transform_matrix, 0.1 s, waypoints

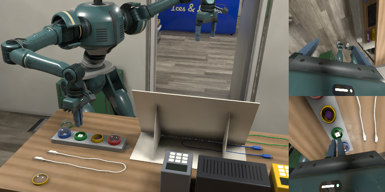R 445 -421 864, 0 0 -100, 39 -92 1, 7. L 500 290 1095, 0 0 -100, 0 -100 0, 110. Base. Camera 1387 -963 1492, -65 62 -43, 69 73 1
right matrix: 0.921 0.389 0.002 0.445 0.389 -0.921 -0.005 -0.421 0.000 0.005 -1.000 0.864; gripper: 0.007
left matrix: 1.000 0.002 -0.001 0.500 0.002 -1.000 0.000 0.290 -0.001 0.000 -1.000 1.095; gripper: 0.110
base: 0.000 0.000 0.000

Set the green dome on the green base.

right matrix: 0.923 0.385 -0.007 0.426 0.385 -0.923 -0.006 -0.418 -0.009 0.003 -1.000 0.870; gripper: 0.039
left matrix: 1.000 0.002 0.000 0.500 0.002 -1.000 0.000 0.290 0.000 0.000 -1.000 1.095
base: 0.001 0.000 0.000
